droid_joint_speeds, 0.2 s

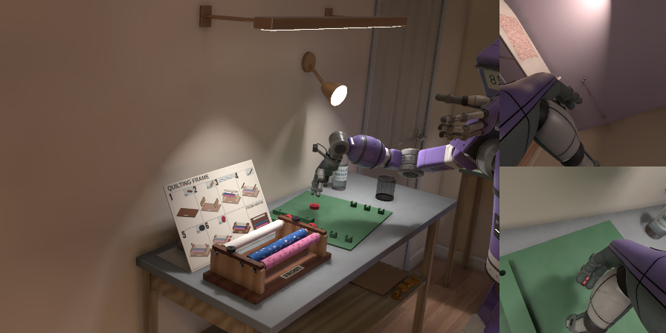R joints 47 58 -17 84 38 -98 96, 480 -504 97, 21 27 -94, -2 -96 -28, 45, tips 15 17 124, 24 77 126, 6 77 125, -10 40 66. L joints 34 123 24 132 -112 69 1, 407 301 589, 96 -27 -1, -26 -93 28, 96, tips 15 12 123, 21 -106 124, 4 -106 125, -13 -107 122. Torso joints 516. Base. Camera 917 1402 805, -9 -95 -30, -100 8 4

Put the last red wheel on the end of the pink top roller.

[0.37, -0.09, -0.61, -0.70, -0.73, 0.15, -0.59, 0.53, 0.000, 0.000, 0.000, 0.000, 0.000, 0.000, 0.000, 0.000, 0.000, 0.000, 0.000, 0.000, 0.00, 0.00, 0.00, 0.00, 0.00, 0.00, 0.00, 0.00, 0.000, 0.000, 0.000, 0.000, 0.000, 0.000, 0.000, 0.000, 0.000, 0.000, 0.000, 0.000, 0.000, 0.000, 0.000, 0.00]
